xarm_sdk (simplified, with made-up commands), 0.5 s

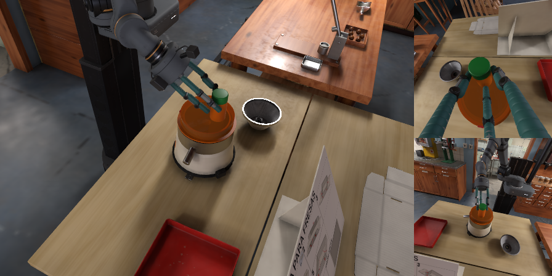R 509 -289 246, 72 21 -66, 56 -74 38, 53. Camera 738 -919 835, -24 63 -74, 90 42 7
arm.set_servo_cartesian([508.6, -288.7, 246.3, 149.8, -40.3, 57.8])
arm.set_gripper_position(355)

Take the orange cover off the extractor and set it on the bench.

arm.set_servo_cartesian([495.5, -326.6, 307.9, 150.7, -39.8, 53.6])
arm.set_gripper_position(297)
